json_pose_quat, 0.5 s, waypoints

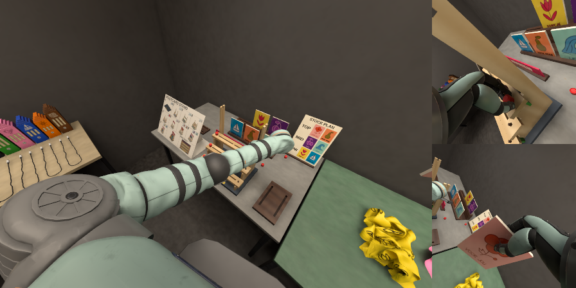R 451 -331 579, 16 5 -99, 95 25 17, 3, tips 13 31 105, 21 46 106, 6 47 106. L 584 96 198, 2 4 -100, -40 -91 -4, 12, tips 13 -26 105, 20 -51 106, 5 -51 105. Base. Head 28 44. Camera 69 36 746, 63 34 -70, 47 -88 -1
{"right": {"position": [0.451, -0.331, 0.579], "rotation": [0.049, 0.608, 0.790, 0.068], "gripper": 0.003, "thumb": [0.013, 0.031, 0.105], "index": [0.021, 0.046, 0.106], "middle": [0.006, 0.047, 0.106]}, "left": {"position": [0.584, 0.096, 0.198], "rotation": [0.020, -0.978, 0.206, -0.008], "gripper": 0.012, "thumb": [0.013, -0.026, 0.105], "index": [0.020, -0.051, 0.106], "middle": [0.005, -0.051, 0.105]}, "base": [0.000, 0.000, 0.000], "head": [0.489, 0.772]}

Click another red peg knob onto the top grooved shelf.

{"right": {"rotation": [0.050, 0.608, 0.790, 0.067], "gripper": 0.000, "thumb": [0.014, 0.035, 0.104], "index": [0.020, 0.044, 0.105], "middle": [0.006, 0.045, 0.105]}, "left": {"position": [0.585, 0.097, 0.210], "rotation": [0.014, -0.978, 0.206, -0.007], "gripper": 0.024, "thumb": [0.013, -0.020, 0.105], "index": [0.020, -0.057, 0.105], "middle": [0.005, -0.057, 0.105]}, "head": [0.487, 0.772]}
